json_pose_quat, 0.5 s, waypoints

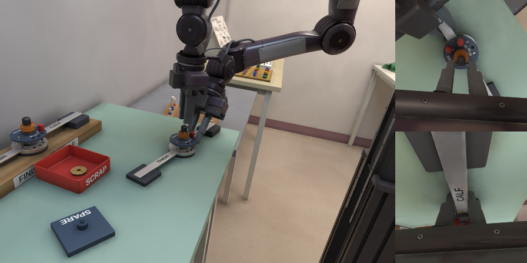R 365 -41 861, 12 57 -81, -98 20 0, 18. L 376 14 940, 0 1 -100, -66 75 1, 19. Base. Camera 173 656 1224, 23 -87 -43, -95 -30 11
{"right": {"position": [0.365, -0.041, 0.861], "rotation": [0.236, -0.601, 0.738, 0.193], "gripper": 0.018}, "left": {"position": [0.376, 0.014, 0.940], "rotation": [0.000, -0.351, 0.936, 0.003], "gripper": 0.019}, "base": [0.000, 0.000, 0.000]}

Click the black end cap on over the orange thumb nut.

{"right": {"position": [0.365, -0.040, 0.860], "rotation": [0.233, -0.603, 0.739, 0.190], "gripper": 0.000}, "left": {"position": [0.376, 0.014, 0.933], "rotation": [0.001, -0.351, 0.936, 0.002], "gripper": 0.028}}
